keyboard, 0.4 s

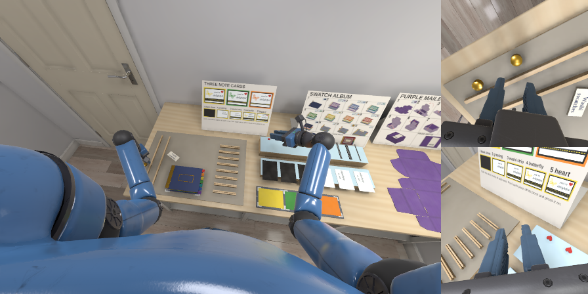R 267 646 488, -57 58 59, 76 10 64, 22. L -403 778 397, 1 100 0, 71 0 70, 30. Base. Head 11 57. Camera 843, 0 84 54, 100 0 0

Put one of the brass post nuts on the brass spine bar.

L> a20 f19 w18 q7
